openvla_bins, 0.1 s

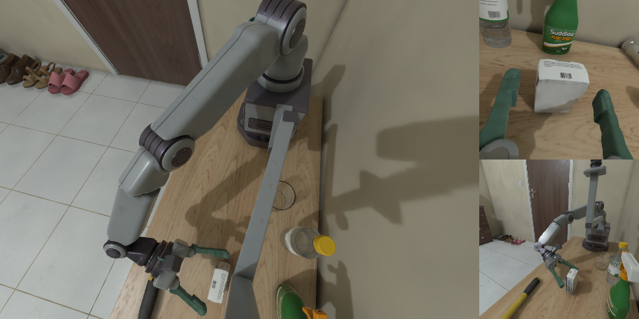R -62 282 375, 84 50 19, -41 83 -36, 100. Camera 953, 0 -41 -91

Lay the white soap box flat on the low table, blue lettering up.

130 129 129 127 129 128 255
